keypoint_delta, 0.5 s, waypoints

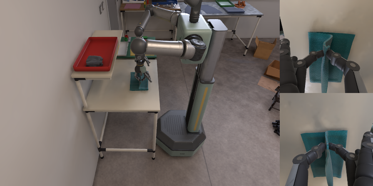R -17 937 1453, 0 100 0, 100 0 1, 1, tips 0 -9 145, 23 87 141, 0 9 146, -23 77 145. L -14 940 1211, 0 100 -1, -100 0 1, 0, tips 0 8 144, 23 -86 142, 0 -9 144, -23 -78 145. Base. Camera 1039, -2 67 74, 100 2 0

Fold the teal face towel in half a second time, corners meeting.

R586473501518500502509498502t500525486i500502499m500465478r500500500 L595473499505500500496500501t500476486i500500500m500532481r500499500 B500500500
